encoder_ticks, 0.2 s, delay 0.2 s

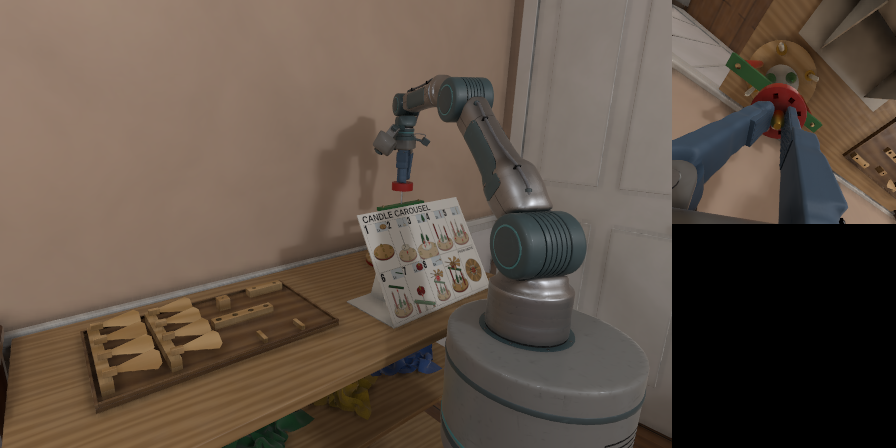R joints 19 42 53 1 84 -49, 679 -218 308, 2 1 -100, -49 87 0, 14. Torso joints 154. Base. Camera -388 686 507, 83 -49 -25, -51 -86 0
2262,2525,2657,2057,3000,1496,14,154,0,0,2048

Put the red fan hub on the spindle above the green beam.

2264,2531,2680,2057,2971,1494,0,154,0,0,2048
